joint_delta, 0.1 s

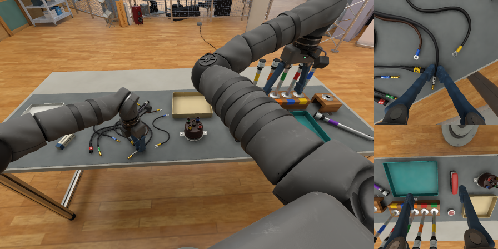R joints 88 -6 71 100 35 139 45, 420 -547 252, 0 0 -100, 21 98 0, 124. L joints 83 9 -101 73 -120 91 -26, 567 -13 13, 0 0 -100, -90 -44 0, 5. Camera 94 -31 605, 63 -27 -72, -39 -92 0

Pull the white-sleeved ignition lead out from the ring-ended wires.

L520521506536503518529495
